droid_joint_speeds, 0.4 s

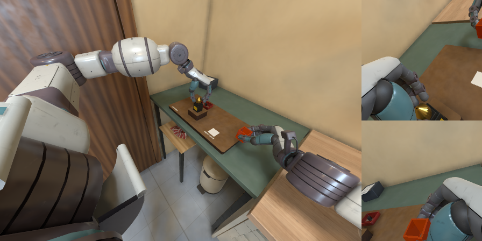R joints 107 35 -92 127 22 -50 134, 616 176 94, 1 82 -57, 100 -1 0, 34, tips 22 28 153, 29 83 154, 6 82 155. L joints 145 90 -112 114 95 -58 -5, 616 469 119, -1 0 -100, -88 47 1, 34, tips 21 -31 153, 34 -85 154, 9 -85 155. Torso joints 419. Base. Camera 192 67 469, 45 60 -66, 80 -60 0

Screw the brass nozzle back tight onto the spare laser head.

[0.00, 0.00, 0.00, 0.00, 0.00, 0.00, 0.00, 0.84, 0.000, 0.000, 0.000, 0.000, 0.000, 0.000, 0.000, 0.000, 0.000, -0.12, -0.04, 0.12, 0.34, -1.06, -0.40, 1.97, 0.71, 0.000, 0.000, 0.000, 0.000, 0.000, 0.000, 0.000, 0.000, 0.000, 0.000, 0.000, 0.000, 0.000]
